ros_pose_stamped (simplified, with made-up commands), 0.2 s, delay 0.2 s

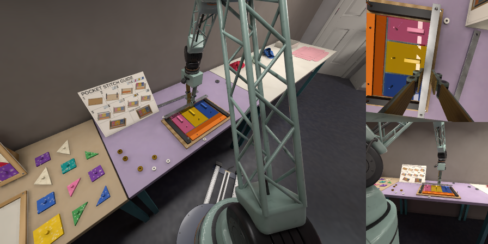R 796 -37 77, 0 0 -100, 91 42 0, 25. Base. Head -13 48. Camera 57 192 705, 66 -15 -74, -23 -97 0
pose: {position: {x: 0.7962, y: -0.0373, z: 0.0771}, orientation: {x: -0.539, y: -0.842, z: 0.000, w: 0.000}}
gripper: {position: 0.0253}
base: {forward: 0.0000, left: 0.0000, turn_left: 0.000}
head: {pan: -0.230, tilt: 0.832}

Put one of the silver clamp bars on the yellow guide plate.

pose: {position: {x: 0.7964, y: -0.0373, z: 0.0695}, orientation: {x: -0.539, y: -0.842, z: 0.000, w: 0.001}}
gripper: {position: 0.0002}
